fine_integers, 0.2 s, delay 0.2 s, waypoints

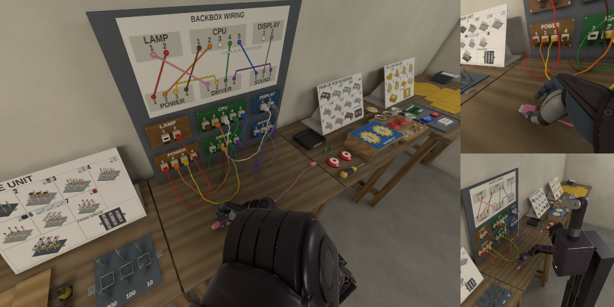R 272 -381 890, 43 60 -68, 84 -55 4, 17, tips 13 19 105, 12 60 106, 6 36 63, -8 34 56, -18 33 51. Base. Head -65 43. Camera 84 -78 1578, 31 -66 -68, -90 -43 0
27226,-38078,88998,-22735,-12597,-10246,1695,1278,1870,10454,1244,6022,10554,556,3628,6275,-837,3356,5572,-1794,3273,5051,0,0,0,-11308,7515

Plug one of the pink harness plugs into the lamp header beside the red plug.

27479,-37763,87138,-22742,-12601,-10228,1718,1204,1825,10498,1235,6034,10556,554,3631,6288,-845,3358,5610,-1770,3277,5063,-5,-4,-1,-11305,7515
